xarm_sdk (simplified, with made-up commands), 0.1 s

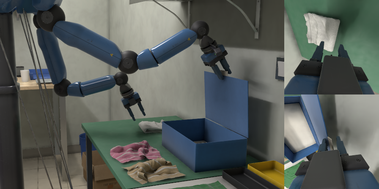R 776 -418 1150, 55 1 -83, 83 1 55, 32. L 535 27 880, 42 -5 -91, -90 11 -42, 49. Base. Camera -39 -1748 1334, 31 93 -18, 95 -32 0
right.set_servo_cartesian([776.3, -417.8, 1149.5, 146.3, 0.1, 90.8])
right.set_gripper_position(292)
left.set_servo_cartesian([535.4, 26.8, 879.9, -155.0, 0.0, -96.9])
left.set_gripper_position(445)
base.move(0.0, 0.0, 0.0)

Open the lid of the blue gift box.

right.set_servo_cartesian([788.1, -417.5, 1150.1, 147.0, 0.3, 90.8])
left.set_servo_cartesian([535.2, 26.8, 880.0, -155.0, 0.0, -96.9])
base.move(0.0, 0.1, 0.0)
